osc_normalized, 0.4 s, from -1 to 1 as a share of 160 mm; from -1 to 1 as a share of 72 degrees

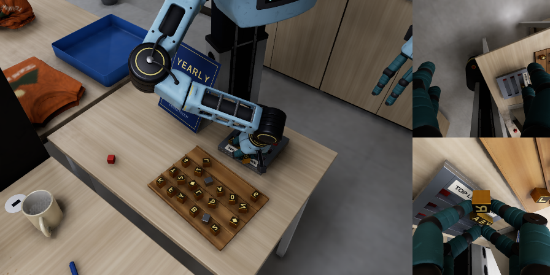R 314 -226 75, -42 6 -90, -31 -95 8, 16, tips 19 -16 131, 19 17 131, -19 6 127, -19 -6 127. L 511 38 360, 0 0 -100, 0 -100 0, 112, tips 19 66 131, 19 -66 131, -19 -66 131, -19 66 131. Base. Camera 811 -626 836, -59 32 -75, 47 88 0

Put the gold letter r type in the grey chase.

[-0.202, 0.127, -0.015, -0.037, -0.004, 0.379, 0.98, 0.000, -0.007, 0.002, 0.000, 0.007, 0.003, 0.000, 0.007, 0.003, 0.000, -0.007, 0.003, 0.000, 0.002, 0.000, 0.000, 0.000, 0.000, -1.00, 0.000, 0.000, 0.000, 0.000, 0.000, 0.000, 0.000, 0.000, 0.000, 0.000, 0.000, 0.000, 0.000, 0.000, 0.000]
